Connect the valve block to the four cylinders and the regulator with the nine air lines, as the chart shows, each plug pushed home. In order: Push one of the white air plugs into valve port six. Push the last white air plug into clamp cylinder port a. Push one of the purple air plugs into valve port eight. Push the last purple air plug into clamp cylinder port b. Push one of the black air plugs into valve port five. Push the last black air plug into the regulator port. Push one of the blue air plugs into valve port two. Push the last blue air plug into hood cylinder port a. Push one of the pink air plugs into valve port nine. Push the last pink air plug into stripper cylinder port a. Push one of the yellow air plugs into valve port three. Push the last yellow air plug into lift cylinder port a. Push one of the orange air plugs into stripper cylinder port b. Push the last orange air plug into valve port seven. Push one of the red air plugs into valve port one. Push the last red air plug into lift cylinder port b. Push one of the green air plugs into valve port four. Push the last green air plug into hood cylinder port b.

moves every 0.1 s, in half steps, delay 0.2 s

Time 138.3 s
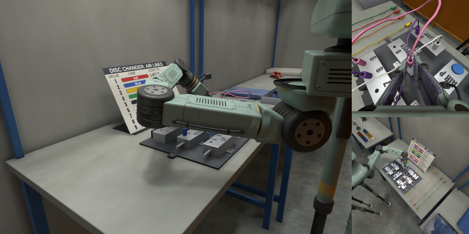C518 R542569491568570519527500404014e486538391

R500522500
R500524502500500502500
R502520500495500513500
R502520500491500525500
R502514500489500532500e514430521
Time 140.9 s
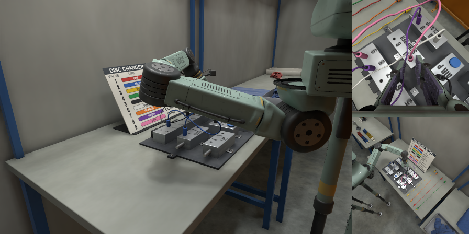C518 R537559490548586518534500406024e490520391

R494424501488442516500e513470499
R496432501488444516500e510478510
R498446502489452512500e508484518
R498458502492462509500e509484516
R500470500493472505500e507488514
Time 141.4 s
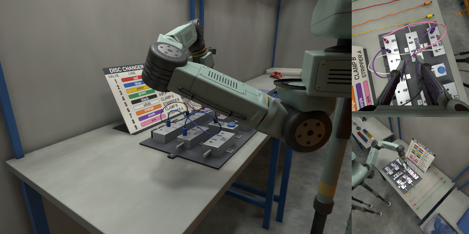C518 R535540490526593528573500432024e494512391

R500482498495482503500e506492511
R500492500e503496507
Re501500504
R500500500500500500500
hold
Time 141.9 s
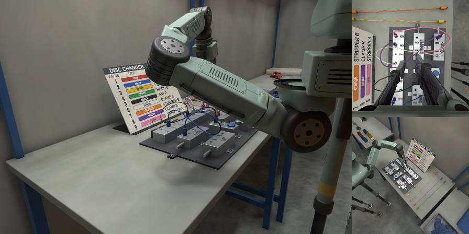C518 R535535490519594528582500443024e495510393

R500500500
B499498501
B497494502
B494490503
B491485504
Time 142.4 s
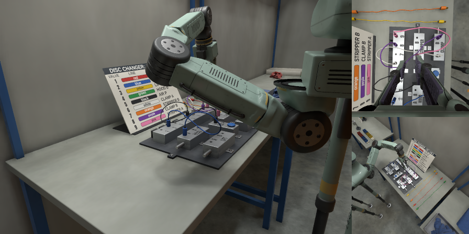C518 R535535490519594528583500444024e495510393

B489481506
B486477507
B484473508
B482469509
B481466511
